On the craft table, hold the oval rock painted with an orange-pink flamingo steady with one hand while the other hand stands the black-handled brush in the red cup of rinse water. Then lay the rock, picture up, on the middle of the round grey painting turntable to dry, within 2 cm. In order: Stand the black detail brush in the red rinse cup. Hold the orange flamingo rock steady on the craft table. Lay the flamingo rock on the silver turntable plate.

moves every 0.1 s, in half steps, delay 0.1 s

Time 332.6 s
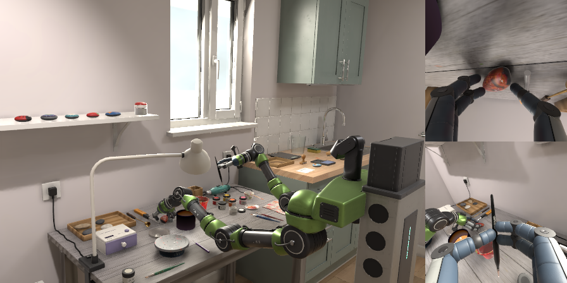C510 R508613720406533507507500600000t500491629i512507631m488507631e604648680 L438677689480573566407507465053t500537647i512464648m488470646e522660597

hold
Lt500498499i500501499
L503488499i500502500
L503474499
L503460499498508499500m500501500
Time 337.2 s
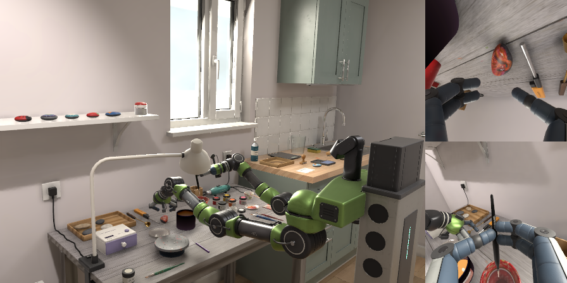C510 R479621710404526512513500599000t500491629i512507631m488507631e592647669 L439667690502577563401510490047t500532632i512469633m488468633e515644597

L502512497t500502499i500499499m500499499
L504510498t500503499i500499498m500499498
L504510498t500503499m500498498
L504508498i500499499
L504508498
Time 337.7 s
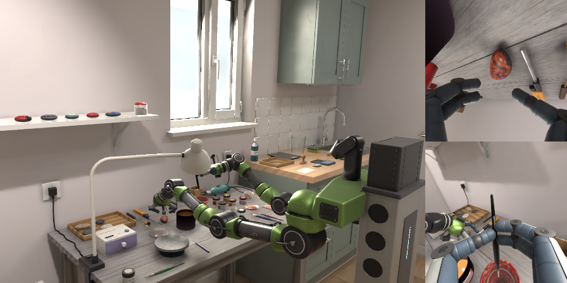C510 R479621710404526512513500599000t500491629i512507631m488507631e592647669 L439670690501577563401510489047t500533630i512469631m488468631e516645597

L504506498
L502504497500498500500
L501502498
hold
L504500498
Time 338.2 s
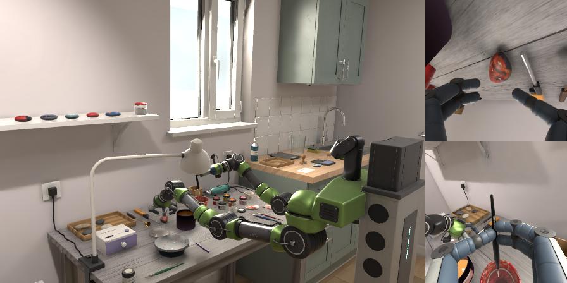C510 R479621710404526512513500599000t500491629i512507631m488507631e592647669 L439671690501577563401510488048t500533630i512468631m488468631e516646597

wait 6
R503498499
hold
hold
L503510499499502502500
L504522500
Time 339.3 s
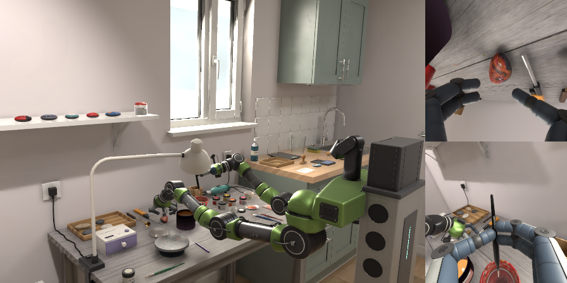C510 R479621710404526512513500599000t500491629i512507631m488507631e592647669 L439672690501578563401510489048t500533630i512468631m488468631e516646597

L505532499497502501500
R503498499 L504532498497502501500
L504528498
L504522498
L504518498
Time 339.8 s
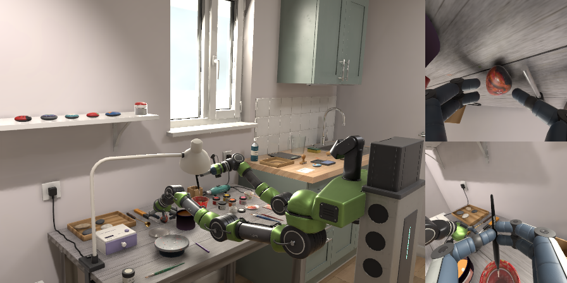C510 R479621710404526512513500599000t500491629i512507631m488507631e592647669 L439679690501579562401509490048t500533630i512468631m488468631e516649596

L502514497
hold
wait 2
L504502498t500496500i500504500m500504500
Lt500495500i500505500m500505500
Lt500495500m500505500
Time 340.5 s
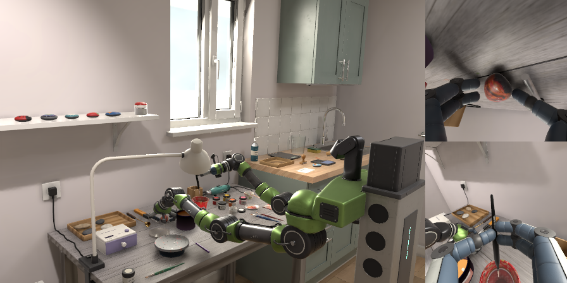C510 R479621710404526512513500599000t500491629i512507631m488507631e592647669 L439680690501578562401509490045t500531630i512469630m488469631e517649596

Lt500501500i500505500m500505500
Li500505500m500505500
Li500505500m500505500
Li500505500m500501500
Li500505500m500499500
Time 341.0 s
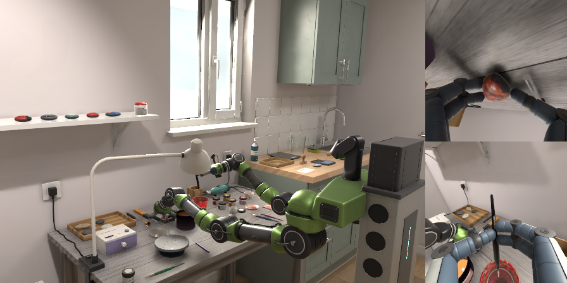C510 R479621710404526512513500599000t500491629i512507631m488507631e592647669 L440680690501578562401510490039t500531630i512474630m488476631e517649596

Li500500501m500501500
Lt500496499i500502500m500503499
Lt500492497i500504499m500506498
Lt500490496i500506498m500507497
hold
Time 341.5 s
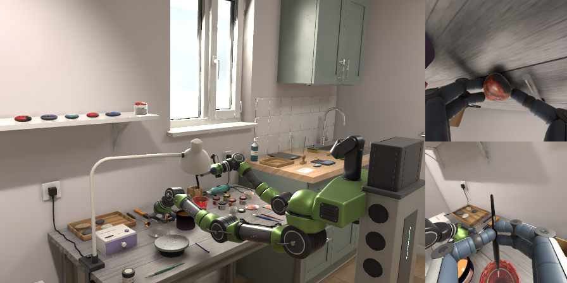C510 R479621710404526512513500599000t500491629i512507631m488507631e592647669 L440680690501578562401510490036t500529629i512475630m488477631e517649596

Li500507498m500508497
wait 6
R501514498501500498500
R502532497499498497500
R502556497500496493500
R501570498499494490500
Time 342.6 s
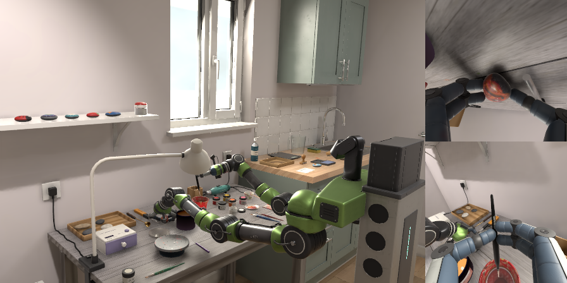C510 R479625710404527511512500599000t500491629i512507631m488507631e592649669 L440680690501578562401510490035t500528628i512475630m488476631e517649596

R501580498500494488500
R501580498498494487500
R501574498500494488500
R502564497499494490500
R502552497500496493500
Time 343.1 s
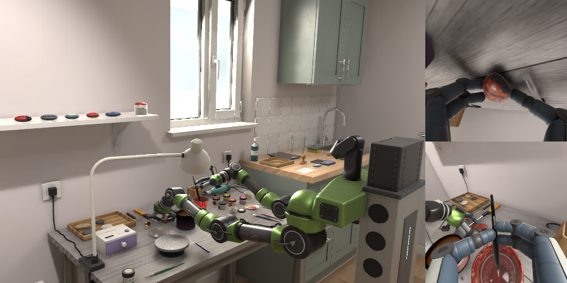C510 R479642710407535507507500600000t500491629i512507631m488507631e593651668 L440680690501578562401510490035t500528628i512475630m488476631e517649596

R501540498500498493500
R501530498
R501524498
R502516497
hold
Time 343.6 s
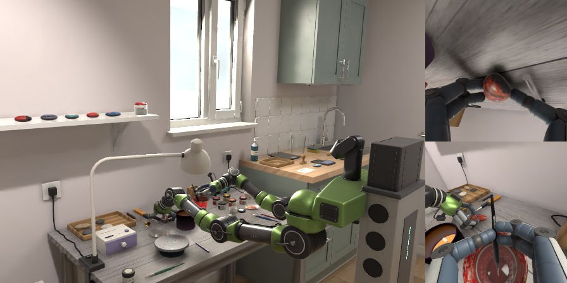C510 R479650710408539506506500600000t500491629i512507631m488507631e593653668 L440680690501578562401510490035t500528628i512475630m488476631e517649596

Lt500493498m500509496
hold
hold
Rt500504497i500497498m500497499
Rt500499500i500499500m500499500
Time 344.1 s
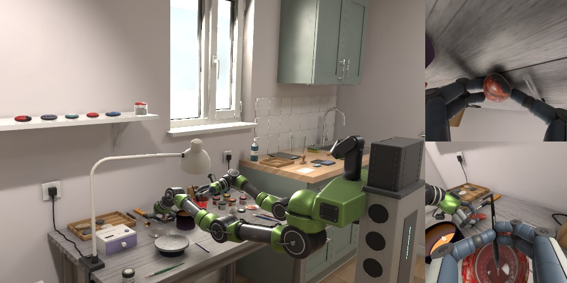C510 R479651709408539506506500600000t500491629i512507631m488507631e593653668 L440680690501578562401510490035t500529629i512475630m488477631e517649596

Rt500498500i500502500m500502500
Rt500497500i500503500m500503500
Rt500494500i500507500m500507500
Rt500489500i500513500m500513500
Rt500490501
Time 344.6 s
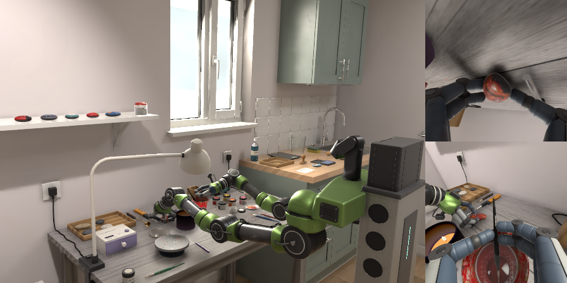C510 R479651709408539506506500600005t500488629i512510631m488510631e593653668 L440680690501578562401510490035t500529629i512475630m488477631e517649596

hold
Rm500503500
hold
hold
hold
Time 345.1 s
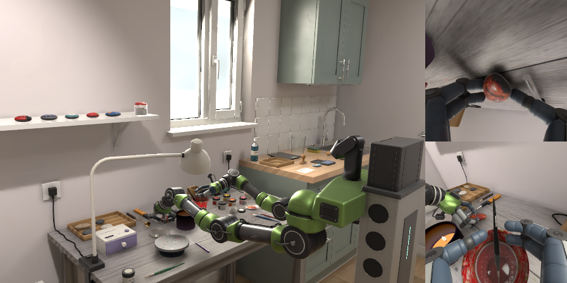C510 R479651709408539506506500600026t500478630i512521631m488521631e593653668 L440680690501578562401510490035t500529629i512475630m488477631e517649596

R507492500
R515482498
R529468499
R540452499500498500500
R553442502499496497500
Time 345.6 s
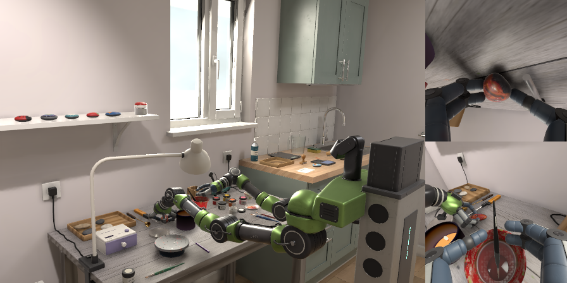C510 R482648709408539506506500600026t500478630i512521631m488521631e595655669 L440680690501578562401510490035t500529629i512476630m488477631e517649596

R564434506500494496500
R573434514499492495500
R579436520500488493500
R578440522500488493500
R577444524500488493500
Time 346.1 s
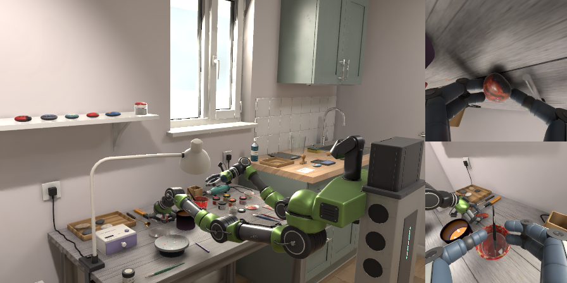C510 R495635712409542501501500600026t500478630i512521631m488521631e598653673 L440680690501578562401510490035t500529629i512476630m488477631e517649596

R567450520499492495500
R554460514500494496500
R535474507499496497500
R518486504
hold
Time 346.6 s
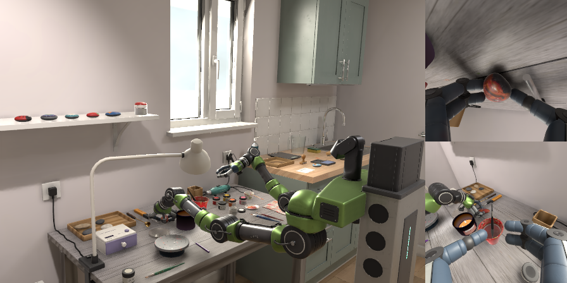C510 R509625716411545495495500600026t500478630i512521631m488521631e603647680 L440680690501578562401510490035t500529629i512476630m488477631e517649596

hold
hold
hold
hold
hold
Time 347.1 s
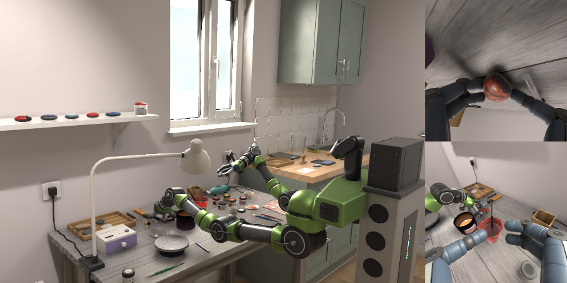C510 R510625716411546495495501600026t500478630i512521631m488521631e603647680 L440680690501578562401510490035t500529629i512476630m488477631e517649596

R499500497
hold
hold
hold
L500488496
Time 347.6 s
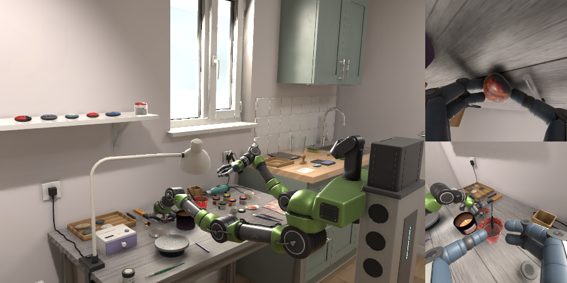C510 R509625716411546495495501600026t500478630i512521631m488521631e603647680 L440680690501578562401510490035t500529629i512476630m488477631e517649596

L500470496
L500442496t500495499i500505498
L500420488i500504498m500508496
L494410464502502501500t500495499i500504499
L485414437500506500500t500493498i500504499
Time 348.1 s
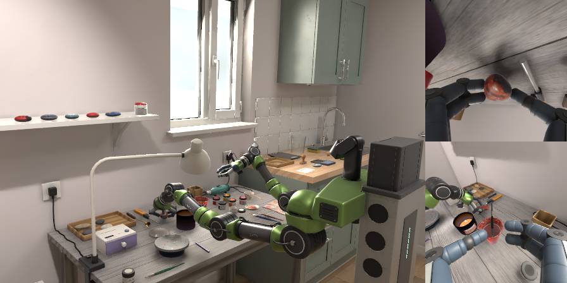C510 R509625716411546495495501600026t500478630i512521631m488521631e603647680 L439671689501578562401509490036t500530630i512476630m488477630e515646596

L474428412500510500500t500492498m500508496
L471444398500516500500t500492497i500505498
L472456389500522500500
L474462386500526500500t500492497
L477466383500528500500
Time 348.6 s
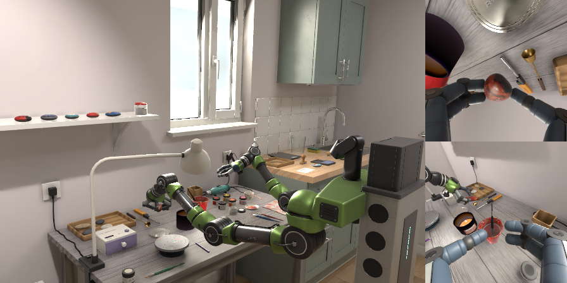C510 R509625716411546495495501600026t500478630i512521631m488521631e603647680 L434658671506578562400509498035t500530630i512477630m488477630e509650588

L484474380500528500500
L491478380500524500500
L497482379500520500500
L502486377500514500500
L507490378
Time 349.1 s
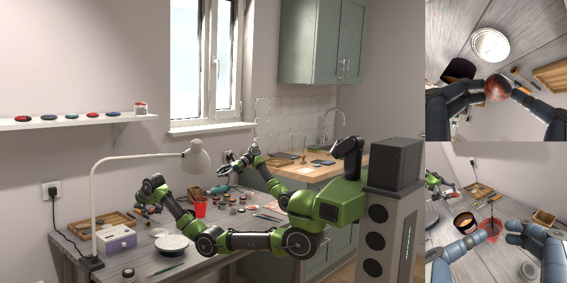C510 R509625716411546495495501600026t500478630i512521631m488521631e603647680 L431652642518578559402508518035t500530630i512477630m488477630e501656571

L513494379499500497500
L522498380499492497500
L536506386499486497500
L553516394498484499500
L574528416498482499500
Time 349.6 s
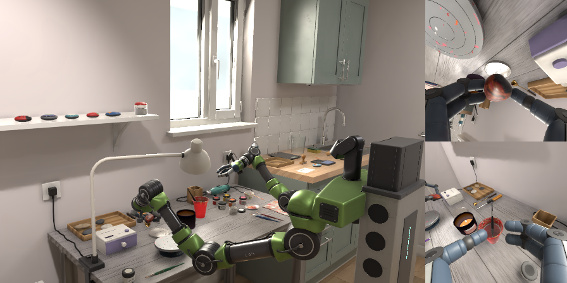C510 R509625716411546495495500600026t500478630i512521631m488521631e603647680 L435652616516578560401509515035t500530630i512477630m488477630e501670558

L591536443500482500500
R503498499 L599542472501486498500
L596542493499490497500
L580536504499494497500
L558526509
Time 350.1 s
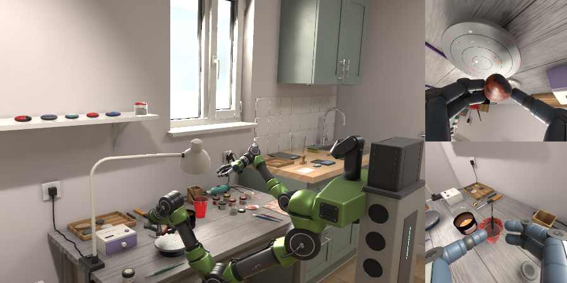C510 R509625716411546495495500600026t500478630i512521631m488521631e603646680 L454660606509578562400508503035t500530630i512477630m488477630e513688556

L534514506
hold
L506500501
hold
hold
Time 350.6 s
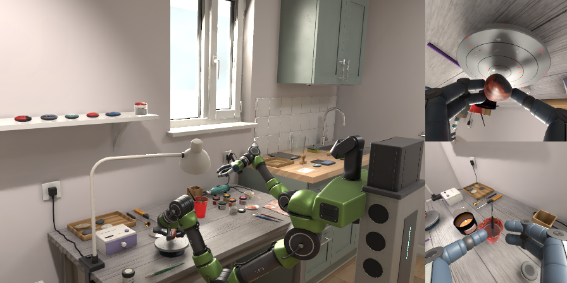C510 R509625716411546495495500600026t500478630i512521631m488521631e603646680 L460663607509578562400509502035t500530630i512477630m488477630e515691556

hold
hold
hold
L502496501
hold
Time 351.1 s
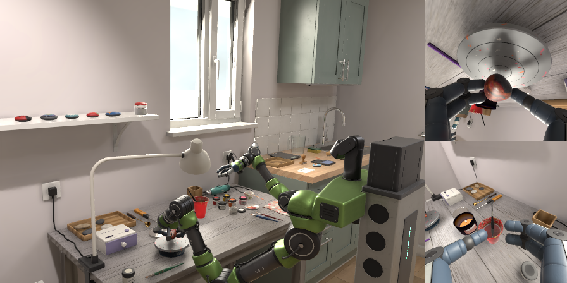C510 R509625716411546495495500600026t500478630i512521631m488521631e603647680 L460663608509578562400509503035t500530630i512477630m488477630e515690556

hold
hold
L503508499
L503518499500498500500
L503522499
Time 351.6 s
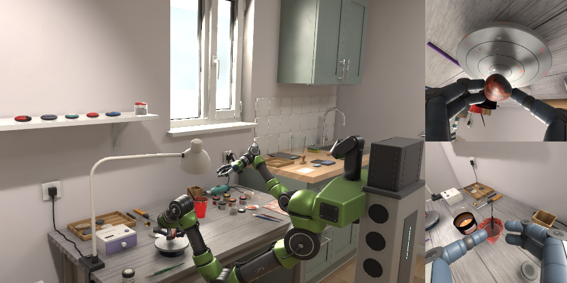C510 R509625716411546495495500600026t500478630i512521631m488521631e603647680 L460664608509578562400509503035t500530630i512477630m488477630e516691556

L503520499t500491497i500504499
L503516499
L504512498
L503508499
hold
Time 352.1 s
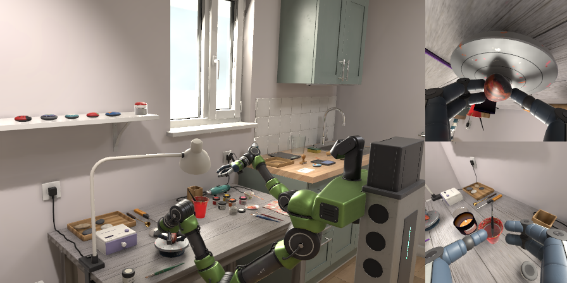C510 R509625716411546495495500600026t500478630i512521631m488521631e603646680 L460668608508578562400509502035t500529630i512476630m488477630e518694555

hold
L501498498
hold
hold
hold
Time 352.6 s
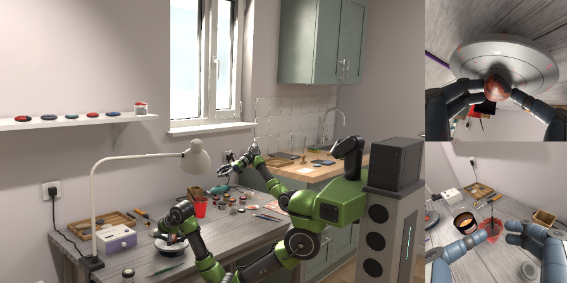C510 R509625716411546495495500600026t500478630i512521631m488521631e603646680 L460669608508578562400509502035t500529630i512476630m488477630e519694555

hold
hold
Lt500494497i500503499m500506497
Lt500498500i500501500m500502500
Lt500501500i500499500m500499500
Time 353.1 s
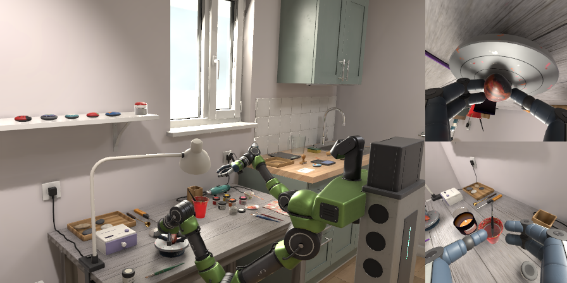C510 R509625716411546495495500600026t500478630i512521631m488521631e603647680 L460669608508578562400509502036t500529629i512476630m488477630e519694555

L503498499t500502500i500498500m500498500
Lt500504500i500497500m500496500
Lt500505503i500495500m500494500
Lt500506506i500492503m500491503
Lt500504505
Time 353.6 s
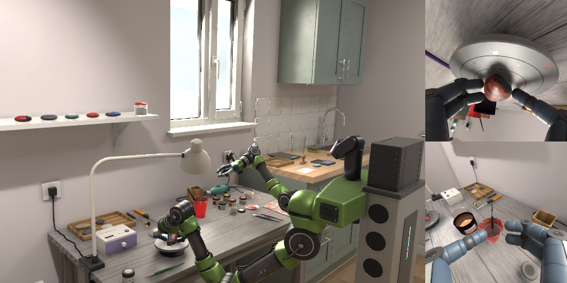C510 R509625716411546495495500600026t500478630i512521631m488521631e603646680 L460669608508578562400509502044t500533631i512472630m488472631e518694555

Lt500504503m500495502
Lt500504502
L500502500t500505501
L500490500
L500476500t500505501
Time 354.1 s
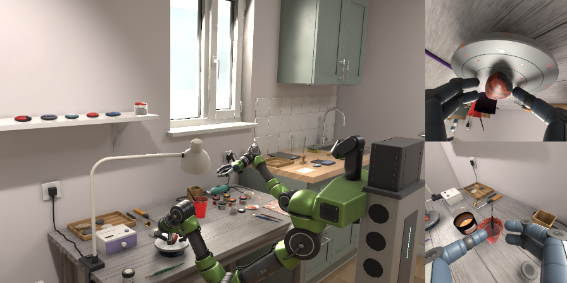C510 R509625716411546495495501600026t500478630i512521631m488521631e603646680 L460668608508578562400509502052t500535634i512466633m488466633e518694555

L499458495t500502500
L497446486t500498498
L489444465502500501500t500497497
L479450445504500500500t500497498
L473458429507500500500
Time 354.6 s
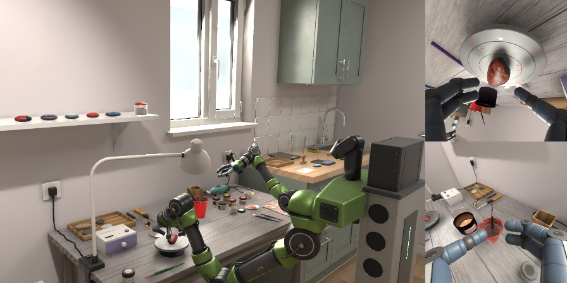C510 R509625716411546495495500600026t500478630i512521631m488521631e603647680 L458659604508578562400509502053t500536633i512466633m488466633e512687554

L471466421510500499500
L469470420512500500500
L471472424512500500500
L477476437510500499500
L484482453
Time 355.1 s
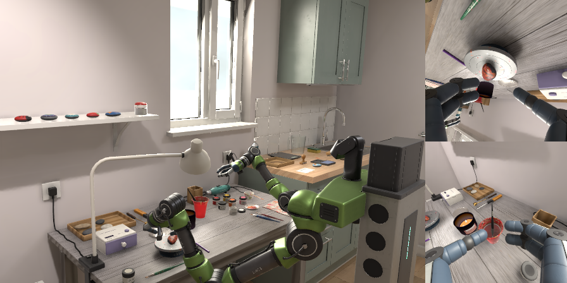C510 R509625716411546495495500600026t500478630i512521631m488521631e603647680 L452652589508574567400509502052t500535632i512466633m488466633e507684544

L492488474
L497494489
hold
hold
hold
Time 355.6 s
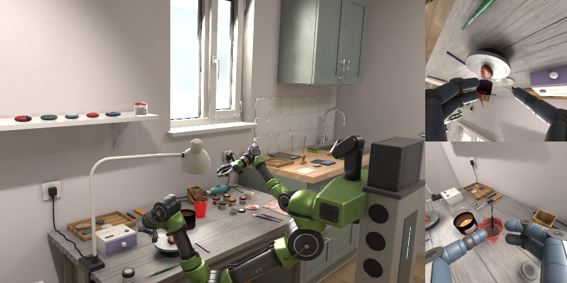C510 R509625716411546495495500600026t500478630i512521631m488521631e603646680 L450650583509572569401510503052t500535632i512466633m488466633e505683539

hold
hold
hold
hold
hold
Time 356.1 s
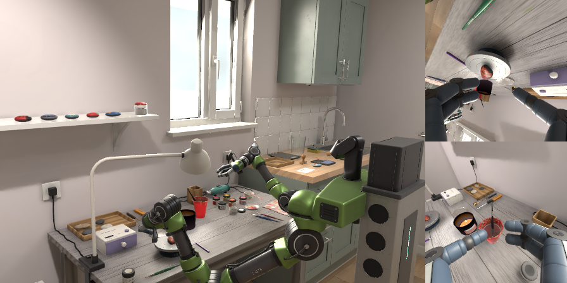C510 R509625716411546495495500600026t500478630i512521631m488521631e603646680 L450650583509572569400510503052t500535632i512466633m488466633e505683539

hold
hold
hold
hold
hold
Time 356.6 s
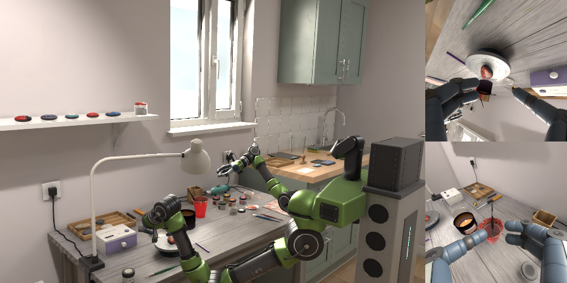C510 R509625716411546495495500600026t500478630i512521631m488521631e603646680 L450650583509572569400510503052t500535632i512466633m488466633e505683539

hold
hold
hold
hold
hold
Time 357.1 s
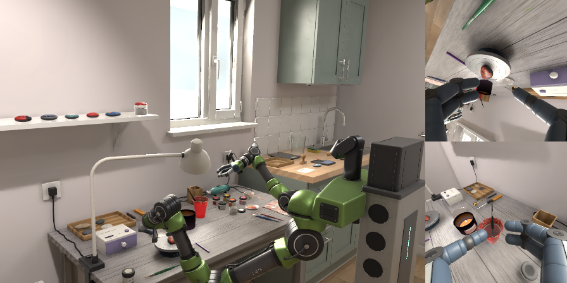C510 R509625716411546495495500600026t500478630i512521631m488521631e603646680 L450650583509572569400510503052t500535632i512466633m488466633e505683539

done
